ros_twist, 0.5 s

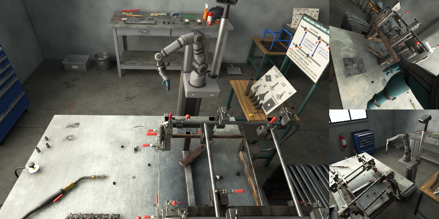R 271 -277 321, 0 0 -100, 91 42 0, 77, tips 13 -5 105, 18 84 106, 3 85 105. Base. Camera 1550 -329 1198, -76 3 -66, 1 100 3

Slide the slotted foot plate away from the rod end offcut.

twist: {linear: {x: 0.116, y: 0.128, z: -0.215}, angular: {x: 0.00, y: 0.01, z: 1.12}}
gripper: {position: 0.078}
thumb: {thumb_x: 0.000, thumb_y: 0.000, thumb_z: 0.000}
index: {index_x: 0.000, index_y: 0.000, index_z: 0.000}
middle: {middle_x: 0.000, middle_y: 0.000, middle_z: 0.000}
cmd_vel: {linear: {x: 0.000, y: 0.000}, angular: {z: 0.000}}
